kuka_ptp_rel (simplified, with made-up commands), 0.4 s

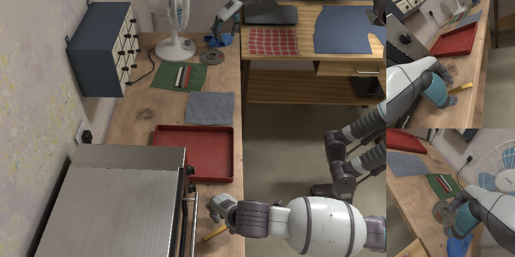R joints 85 79 -64 115 75 -51 11, 662 -380 934, 0 -1 -100, 89 45 -1, 47, tips 21 24 153, 30 92 155, 6 92 155. L joints 42 69 -12 89 97 -68 -51, 652 564 856, -1 1 -100, -65 76 1, 37, tips 22 -29 153, 30 -86 155, 6 -87 154. Torso joints 436. Base. Camera 677 1075 1855, 8 -67 -74, -100 -7 -4

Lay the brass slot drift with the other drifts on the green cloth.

R: GRIP(46.8)
L: PTP_REL {A1 5.94, A2 -2.92, A3 -2.68, A4 -5.02, A5 0.16, A6 -6.40, A7 -7.63}
L: GRIP(37.3)
